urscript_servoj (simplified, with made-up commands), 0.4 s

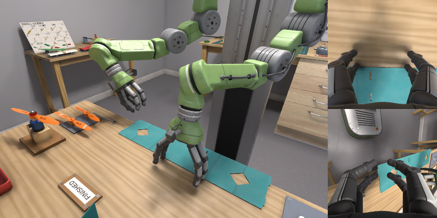R joints 31 -12 65 39 144 154 5, 423 -276 58, -10 58 -81, 10 82 57, 22, tips 18 -19 147, 18 19 147, -18 19 147, -18 -19 147. L joints -23 7 37 53 143 101 -101, 578 14 19, 25 -1 -97, -3 -100 0, 115, tips 18 65 147, 18 -66 147, -18 -66 147, -18 65 147. Torso joints 784. Base. Camera 920 199 418, -72 -50 -48, -57 82 1
right: servoj([0.5449, -0.2103, 1.1417, 0.6879, 2.5153, 2.6820, 0.0865])
right: rq_move(210)
right: set_thumb([0.018, -0.019, 0.147])
right: set_index([0.018, 0.019, 0.147])
right: set_middle([-0.018, 0.019, 0.147])
right: set_ring([-0.018, -0.019, 0.147])
left: servoj([-0.3944, 0.1201, 0.6514, 0.9331, 2.5032, 1.7714, -1.7557])
left: rq_move(23)
left: set_thumb([0.018, 0.065, 0.147])
left: set_index([0.018, -0.066, 0.147])
left: set_middle([-0.018, -0.066, 0.147])
left: set_ring([-0.018, 0.065, 0.147])
set_torso([0.784])
set_base([0.000, 0.000, 0.0000])

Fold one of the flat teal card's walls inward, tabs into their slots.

right: servoj([0.5344, -0.1825, 1.0664, 0.7178, 2.5596, 2.6296, 0.1319])
left: servoj([-0.3842, 0.1089, 0.6747, 0.9419, 2.4929, 1.8034, -1.7820])
left: rq_move(24)
left: set_middle([-0.018, -0.063, 0.147])
left: set_ring([-0.018, 0.063, 0.147])
set_base([0.000, 0.000, 0.0001])
